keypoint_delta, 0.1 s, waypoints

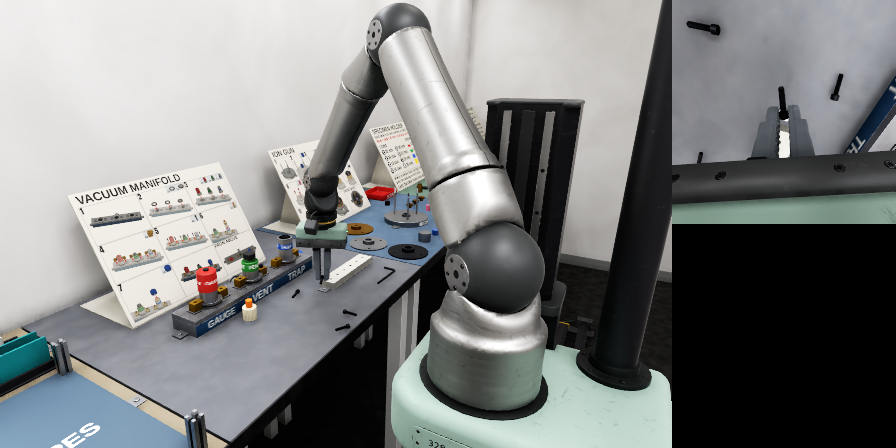R -36 440 961, 0 100 0, -99 0 13, 9. Base. Camera 494, 0 31 95, 100 1 0

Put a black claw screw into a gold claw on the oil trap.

R497491605491499496509499502 B500500500
